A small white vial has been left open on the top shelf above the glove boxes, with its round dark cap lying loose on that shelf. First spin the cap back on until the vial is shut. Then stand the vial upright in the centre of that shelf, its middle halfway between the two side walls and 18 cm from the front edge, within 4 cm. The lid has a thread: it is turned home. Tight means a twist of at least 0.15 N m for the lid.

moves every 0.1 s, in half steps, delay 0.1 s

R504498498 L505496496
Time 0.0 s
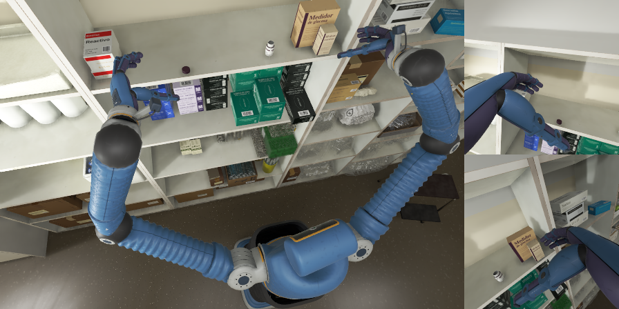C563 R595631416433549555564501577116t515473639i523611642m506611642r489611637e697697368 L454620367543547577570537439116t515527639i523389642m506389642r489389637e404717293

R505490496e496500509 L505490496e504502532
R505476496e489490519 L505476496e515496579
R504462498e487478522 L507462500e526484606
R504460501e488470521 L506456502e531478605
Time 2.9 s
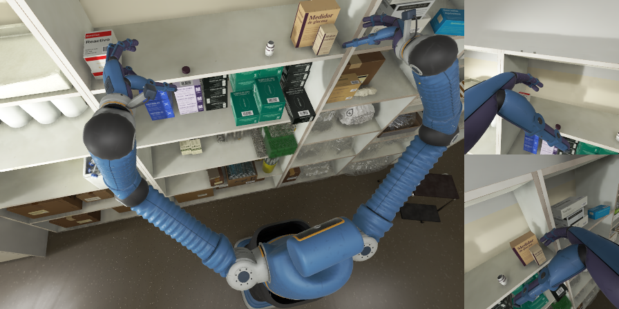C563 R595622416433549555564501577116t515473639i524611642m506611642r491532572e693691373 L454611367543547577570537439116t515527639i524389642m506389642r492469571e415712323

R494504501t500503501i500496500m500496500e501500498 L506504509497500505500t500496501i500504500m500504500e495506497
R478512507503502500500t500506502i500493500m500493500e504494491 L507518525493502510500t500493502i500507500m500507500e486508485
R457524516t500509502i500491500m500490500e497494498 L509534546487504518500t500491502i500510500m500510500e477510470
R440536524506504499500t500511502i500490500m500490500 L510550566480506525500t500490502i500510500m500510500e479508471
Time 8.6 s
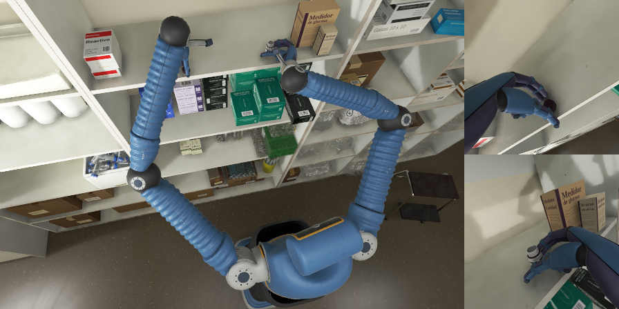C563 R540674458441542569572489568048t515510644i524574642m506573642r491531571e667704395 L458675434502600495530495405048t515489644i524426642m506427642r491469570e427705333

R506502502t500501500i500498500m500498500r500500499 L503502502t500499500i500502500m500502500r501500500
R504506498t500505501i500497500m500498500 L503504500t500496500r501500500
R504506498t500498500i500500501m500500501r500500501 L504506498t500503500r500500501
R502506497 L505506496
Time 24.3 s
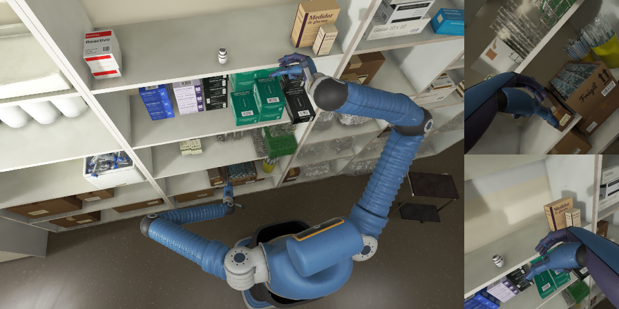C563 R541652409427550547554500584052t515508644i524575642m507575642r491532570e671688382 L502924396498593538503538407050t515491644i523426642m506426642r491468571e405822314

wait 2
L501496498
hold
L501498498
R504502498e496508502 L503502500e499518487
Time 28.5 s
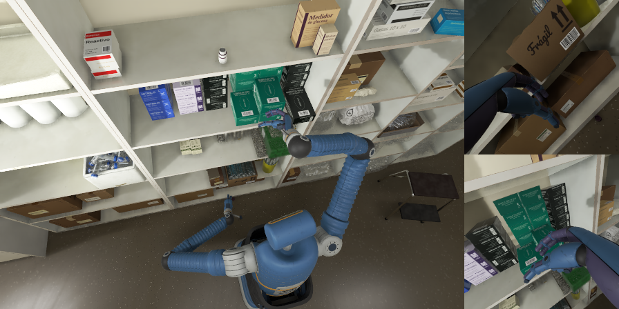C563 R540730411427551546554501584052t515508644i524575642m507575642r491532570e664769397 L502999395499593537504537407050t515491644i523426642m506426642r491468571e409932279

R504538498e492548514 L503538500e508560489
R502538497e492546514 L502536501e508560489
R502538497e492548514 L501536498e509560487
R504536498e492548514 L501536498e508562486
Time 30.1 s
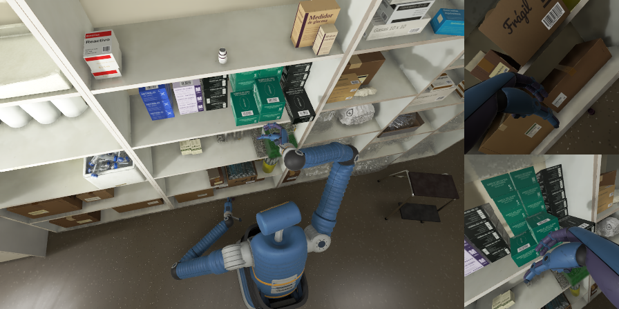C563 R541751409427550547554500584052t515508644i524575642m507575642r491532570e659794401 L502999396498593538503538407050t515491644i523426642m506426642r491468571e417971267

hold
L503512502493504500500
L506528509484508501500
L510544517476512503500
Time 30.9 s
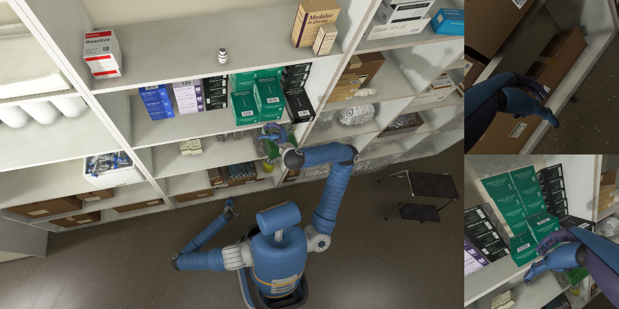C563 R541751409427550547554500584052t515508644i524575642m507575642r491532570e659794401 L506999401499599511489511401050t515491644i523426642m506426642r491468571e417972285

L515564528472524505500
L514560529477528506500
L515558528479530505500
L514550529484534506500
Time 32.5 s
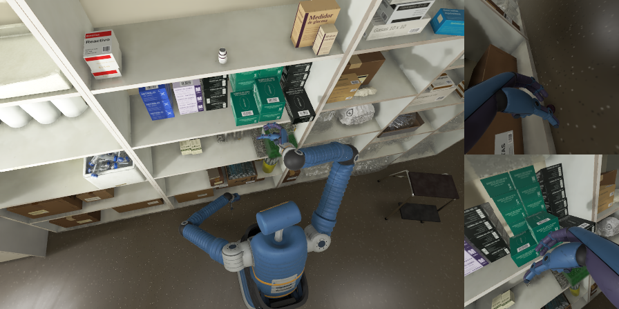C563 R541751409427550547554500584052t515508644i524575642m507575642r491532570e659794401 L513999423484599501411486457050t515491644i523426642m506426642r491468571e426963338

L500522517503528495500
L501516516502524497500
L500514510501518498500
L499508509501512498500
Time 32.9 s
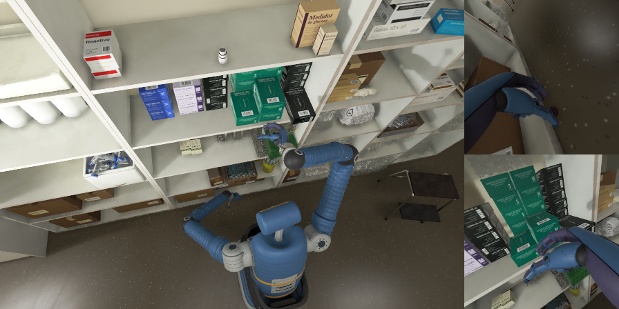C563 R541751409427550547554500584052t515508644i524575643m507575642r491532570e659794401 L513999426487599505404489474050t515491644i523426642m506426642r491468571e429962343

L501504506501508498500
L500500503501506498500
hold
hold
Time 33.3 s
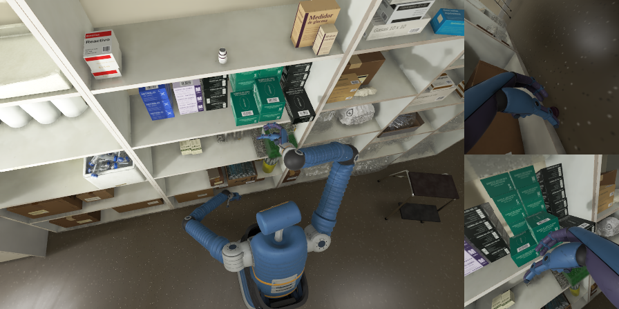C563 R541751409427550547554500584052t515508644i524575643m507575642r491532570e659794401 L513999427488599506403490478050t515491644i523426642m506426642r491468571e430962344

hold
L501502506498500499500t500499500i500501500m500501500
L498508513500502497500t500494501i500503500m500503499r500500498e517506514
L495518521498504496500t500499500i500501500m500501500r500500499
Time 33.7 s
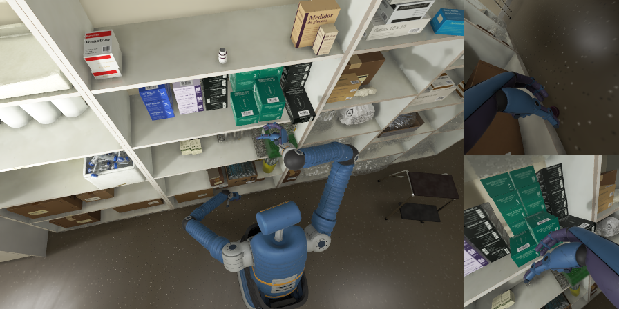C563 R541751409427550547554500584052t515508644i524575642m507575642r491532570e659794401 L513999429489599506403491479047t515489644i523428642m506427642r491468570e431963345

L493524524496504495500
L497528518496504495500r500500501
L496524512
L499522504
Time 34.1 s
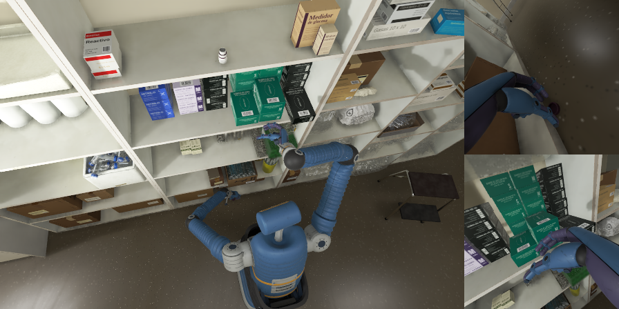C563 R541752409427550547554500584052t515508644i524575643m507575642r491532570e659794401 L512999433493600504402494481047t515490644i523428642m506427642r491468570e437967347

L502516501
L500510500
L500504500
hold
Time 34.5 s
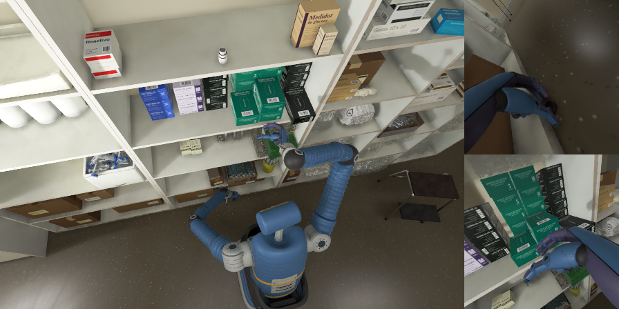C563 R541751409427550547554500584052t515508644i524575642m507575642r491532570e659794401 L512999433493600504402493481047t515490644i523428642m506427642r491468571e439969347

L500498500
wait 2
Lt500499500i500502500m500502500
Lt500496501r500500499
L499498502t500499500i500501500m500501500r500501500
L499502502r500501500
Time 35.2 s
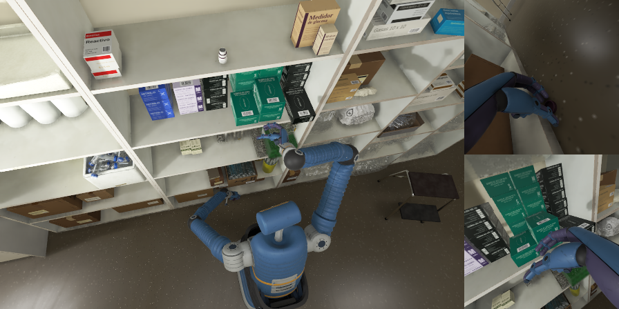C563 R541752409427550547554500584052t515508644i524575643m507575642r491532570e659794401 L512999433493600504402493481043t515487645i523429642m506429642r491469570e439969347

L500504500r500500501
L501506498
L500506500
L500496500
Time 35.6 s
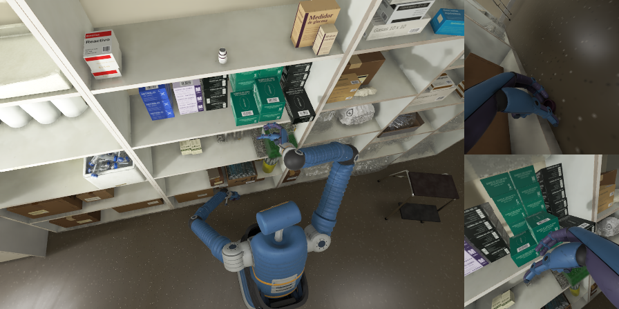C563 R541751409427550547554500584052t515508644i524575642m507575642r491532570e659794401 L512999433493600504402494482044t514489644i524430642m506429642r491469571e440970347

hold
hold
hold
hold
hold
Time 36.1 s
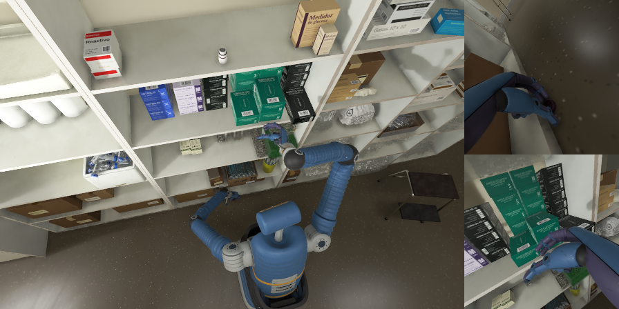C563 R541752409427550547554500584052t515508644i524575642m507575642r491532570e659794401 L512999433493600504402493481044t514489644i523430642m506429642r491469571e440970347

Lt500499500m500501500
Lt500496500i500504500m500504500
Lt500492500i500507500m500508500
Lt500490500i500510500m500510500
Lt500495500i500510500m500505500
Lt500501500i500499500m500505500
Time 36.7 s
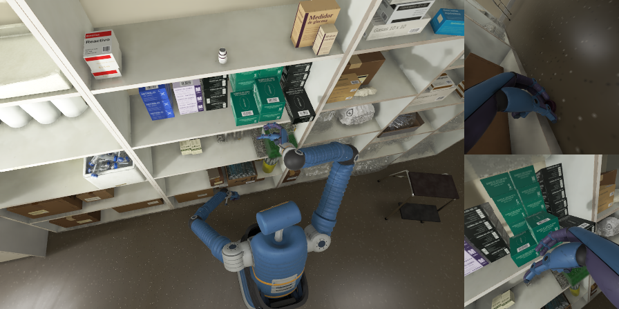C563 R541752409427550547554500584052t515508644i524575643m507575642r491532570e659794401 L512999433493600504402493481028t515480644i524437643m506438642r491469571e440970347

Lt500494501i499502499m500502499r500500499
Lt501485500i499505497m500505497r500500496
Lt501481500i499507498m500505497
Lt501486500r500500496
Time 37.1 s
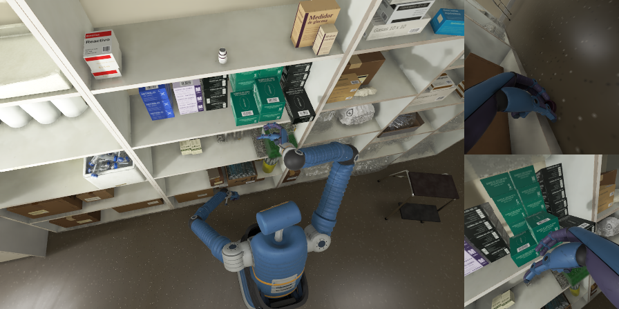C563 R541752409427550547554500584052t515508644i524575643m507575642r491532570e659794401 L512999433493600504402493481026t515479645i524437642m506439642r491469568e440970347

Lr500499496
Lt501486500m500507497
Lr500499496
Lt501485500i499508497
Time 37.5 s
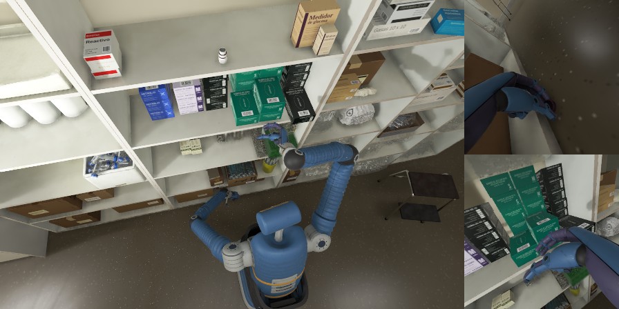C563 R541752409427550547554500584052t515508644i524575643m507575642r491532570e659794401 L512999433492600504402493481025t514478645i524437642m506438642r491468564e440970347

L501488496r500499497
L501474491r500499497
L500456486501498498500t502484500m499508497
L497440476501494498500r500498498
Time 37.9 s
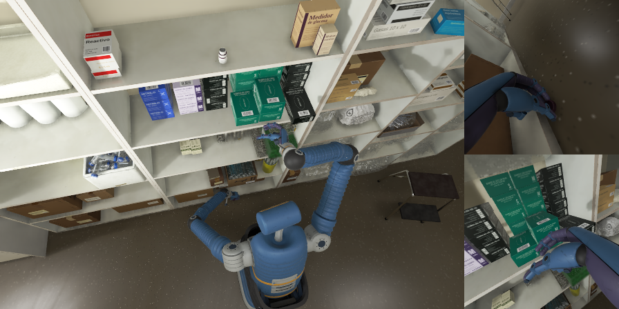C563 R541752409427550547554500584052t515508644i524575642m507575642r491532570e659794401 L512999432493600504402493481025t514478645i524438642m507438642r491466559e436967345

L488426462502486494500t502483500
L480416449503476492500t502482500i498508498e420458447
L474414440504470491500t502481500m500508497e417456434
L472412439505470489500
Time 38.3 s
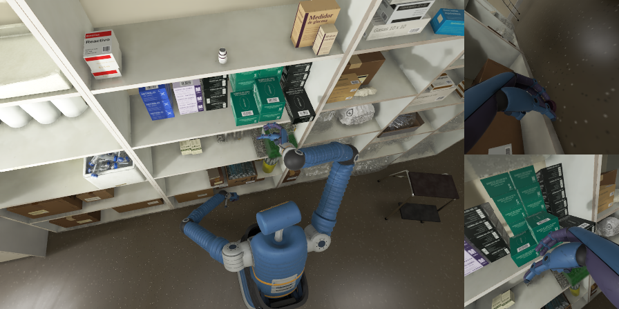C563 R541751409427550547554500584052t515508644i524575642m507575642r491532570e659794401 L509999423496600505405498469025t515478645i524437642m506439642r491465558e419958335

L472412439504470488500t501482500i499510497
L472408446502470490500m500509496
L472406453502472490500
L473404459504476491500
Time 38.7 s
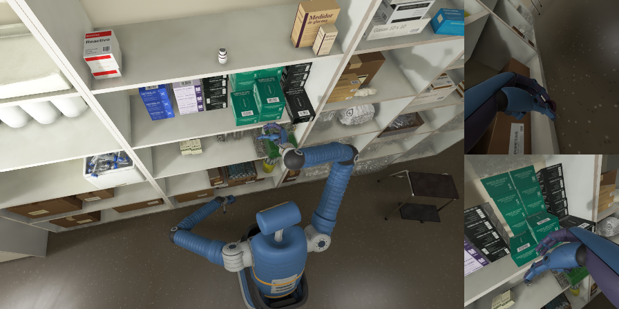C563 R541751409427550547554500584052t515508644i524575643m507575642r491532570e659794401 L503999412502600508414506449024t515477645i524437642m506439642r491465558e406951315

L474400464503478492500
L474400467502478494500
L473398472502478494500
L475398473503480492500
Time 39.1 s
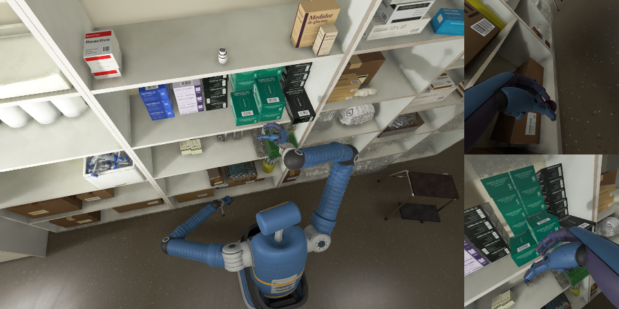C563 R541751409427550547554500584052t515508644i524575642m507575642r491532570e659794401 L498999405506599511425512435024t515477645i524437642m506439642r491465558e397944299

L477396477505482493500
L477398477503482495500
L477398477502482494500e473448459
L476396478502482494500
